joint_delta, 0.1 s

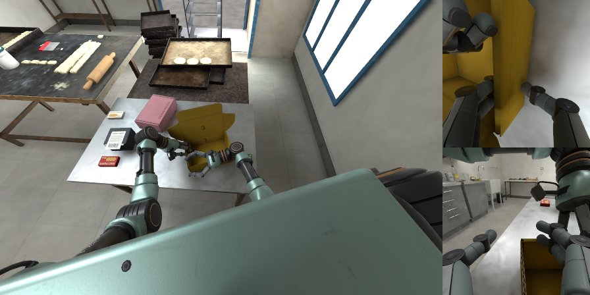R joints 3 -7 73 75 -86 -15, 421 45 88, 1 99 -15, 100 0 5, 60, tips 0 -39 146, 12 38 147, -12 39 146. L joints 22 -7 68 25 -90 -87, 533 55 35, -1 -53 -85, 0 85 -53, 16, tips 0 16 144, 12 -17 146, -12 -17 146. Torso joints 791. Base. Camera 113 -20 736, 49 -14 -86, -28 -96 0

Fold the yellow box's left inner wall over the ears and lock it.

R482507563492482567503t500500500m500506501 L499500503500498501512t500507501i500494500m500494500
